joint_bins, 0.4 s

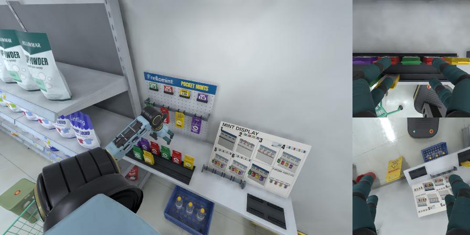R joints -14 146 46 101 -33 94 134, 375 -170 592, 0 0 -100, 0 100 0, 112, tips 19 -66 131, 19 66 131, -19 66 131, -19 -66 131. L joints -14 37 23 118 37 -94 109, 403 452 212, 30 11 -95, 34 -94 0, 61, tips 19 39 131, 19 -39 131, -19 -38 131, -19 38 131. Torso joints 853. Base. Head 45 40. Camera 113 61 763, 54 54 -64, 71 -71 0

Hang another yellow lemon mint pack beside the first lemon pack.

128 128 128 127 128 128 128 255 128 128 128 128 128 128 128 128 128 128 128 128 68 96 165 142 132 162 96 140 128 128 128 128 128 128 128 128 128 128 128 128 128 128 128 128 128 128
